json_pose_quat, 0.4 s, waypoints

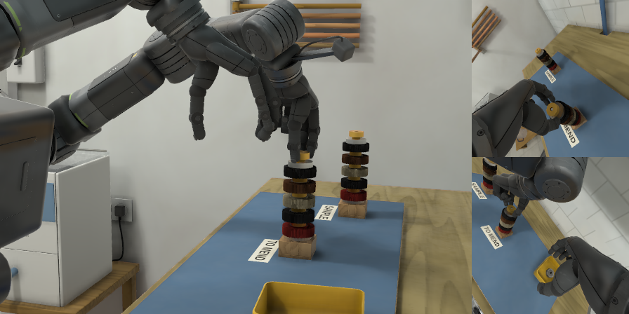R 539 -103 1120, 0 0 -100, 92 40 0, 67, tips 15 5 124, 21 87 125, 4 88 125, -12 88 122, -27 90 109. L 595 118 1057, -1 0 -100, -14 -99 1, 35, tips 15 -22 124, 24 -72 126, 6 -72 126, -10 -40 66, -22 -39 59. Camera 766 -897 1233, -26 95 -18, 96 27 1
{"right": {"position": [0.539, -0.103, 1.120], "rotation": [0.002, 0.549, 0.836, 0.000], "gripper": 0.067, "thumb": [0.015, 0.005, 0.124], "index": [0.021, 0.087, 0.125], "middle": [0.004, 0.088, 0.125], "ring": [-0.012, 0.088, 0.122], "little": [-0.027, 0.090, 0.109]}, "left": {"position": [0.595, 0.118, 1.057], "rotation": [0.002, 0.998, -0.068, -0.002], "gripper": 0.035, "thumb": [0.015, -0.022, 0.124], "index": [0.024, -0.072, 0.126], "middle": [0.006, -0.072, 0.126], "ring": [-0.010, -0.040, 0.066], "little": [-0.022, -0.039, 0.059]}}

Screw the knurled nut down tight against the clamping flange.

{"right": {"index": [0.021, 0.088, 0.125]}, "left": {"rotation": [0.000, 0.997, -0.082, 0.000], "gripper": 0.023, "thumb": [0.015, -0.027, 0.124], "index": [0.024, -0.065, 0.126], "middle": [0.006, -0.064, 0.126]}}
